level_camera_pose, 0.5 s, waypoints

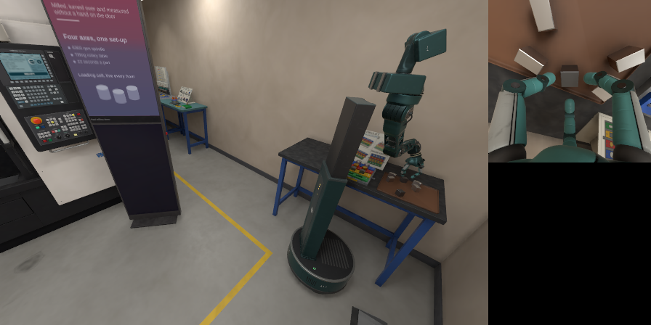R 1277 704 1120, 0 100 0, -66 0 75, 54, tips 0 -35 153, 30 18 152, -31 18 153. Base. Camera 775, 2 50 87, 100 -4 0
R819676530500600500434500575054t500500500i500500500m500500500 B500500500

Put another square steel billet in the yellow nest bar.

R819678530500600500433500575054m500501500
